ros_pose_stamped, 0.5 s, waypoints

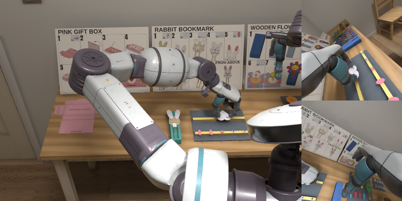R 705 -51 292, 0 0 -100, 100 0 0, 119, tips 21 -14 152, 30 130 154, 6 130 155. L 648 103 54, 0 0 -100, -19 98 0, 19, tips 21 -30 154, 23 -83 155, 9 -56 81. Base. Camera -373 231 1049, 72 13 -68, 17 -99 -1
right_pose: {position: {x: 0.7047, y: -0.0510, z: 0.2924}, orientation: {x: -0.707, y: -0.707, z: 0.000, w: 0.000}}
right_gripper: {position: 0.1190}
right_thumb: {thumb_x: 0.0213, thumb_y: -0.0136, thumb_z: 0.1519}
right_index: {index_x: 0.0299, index_y: 0.1296, index_z: 0.1536}
right_middle: {middle_x: 0.0057, middle_y: 0.1302, middle_z: 0.1545}
left_pose: {position: {x: 0.6485, y: 0.1029, z: 0.0543}, orientation: {x: 0.097, y: -0.995, z: 0.001, w: 0.002}}
left_gripper: {position: 0.0189}
left_thumb: {thumb_x: 0.0213, thumb_y: -0.0301, thumb_z: 0.1537}
left_index: {index_x: 0.0227, index_y: -0.0832, index_z: 0.1552}
left_middle: {middle_x: 0.0089, middle_y: -0.0557, middle_z: 0.0810}
base: {forward: 0.0000, left: 0.0000, turn_left: 0.000}

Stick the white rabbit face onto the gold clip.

right_pose: {position: {x: 0.7046, y: -0.0507, z: 0.2925}, orientation: {x: -0.707, y: -0.707, z: 0.000, w: 0.000}}
left_pose: {position: {x: 0.6081, y: 0.2532, z: 0.0767}, orientation: {x: 0.106, y: -0.994, z: 0.002, w: 0.003}}
left_gripper: {position: 0.0038}
left_thumb: {thumb_x: 0.0221, thumb_y: -0.0376, thumb_z: 0.1525}
left_index: {index_x: 0.0238, index_y: -0.0759, index_z: 0.1536}
left_middle: {middle_x: 0.0089, middle_y: -0.0557, middle_z: 0.0808}
